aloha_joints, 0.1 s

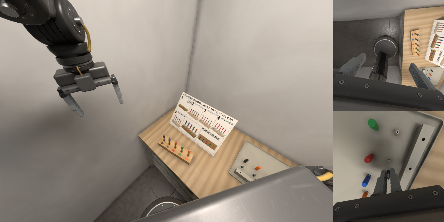R joints 40 95 -124 97 -6 -3 -152, 75 -653 52, 0 0 -100, -86 51 0, 11. L joints 138 17 -110 109 -69 47 -164, 430 119 543, -8 -2 -100, 25 -97 0, 110. Torso joints 891. Base. Camera 127 -20 788, 67 -17 -72, -24 -97 0
[2.416, 0.304, -1.923, 1.903, -1.197, 0.816, -2.858, 1.00, 0.693, 1.657, -2.166, 1.697, -0.098, -0.059, -2.646, 0.10, 0.891, 0.000, 0.000, 0.000]

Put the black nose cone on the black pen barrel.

[2.415, 0.302, -1.924, 1.900, -1.197, 0.817, -2.860, 1.00, 0.743, 1.690, -2.037, 1.836, -0.282, -0.166, -2.681, 0.07, 0.891, 0.000, 0.000, 0.000]
